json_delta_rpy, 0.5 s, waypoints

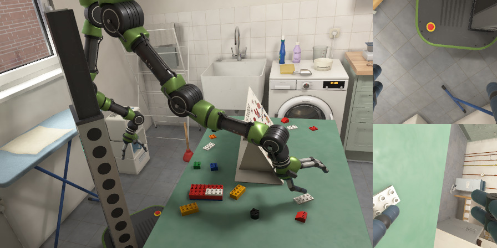R 495 -768 969, 75 -31 -58, 53 -22 82, 90, tips 0 -54 146, 12 53 147, -12 53 147. L 104 219 722, 4 0 -100, -100 0 -4, 126, tips 0 75 145, 12 -74 147, -12 -74 147. Base. Camera -204 -1295 1627, 37 82 -44, 88 -46 -11

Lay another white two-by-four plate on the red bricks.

{"right": {"position": {"x": 0.4, "y": 1.4, "z": -24.2}, "rotation": {"roll": -0.5, "pitch": -0.3, "yaw": 0.0}, "grip": 0.72, "thumb": {"thumb_x": 0.0, "thumb_y": 0.3, "thumb_z": -0.1}, "index": {"index_x": 0.0, "index_y": 0.3, "index_z": 0.0}, "middle": {"middle_x": 0.0, "middle_y": 0.3, "middle_z": 0.0}}, "left": {"position": {"x": -0.1, "y": 0.0, "z": 0.0}, "rotation": {"roll": -0.1, "pitch": 0.0, "yaw": 0.0}, "index": {"index_x": 0.0, "index_y": -0.1, "index_z": 0.0}, "middle": {"middle_x": 0.0, "middle_y": -0.1, "middle_z": 0.0}}, "base": {"forward": 0.0, "left": -0.1, "turn_left": 0.0}}
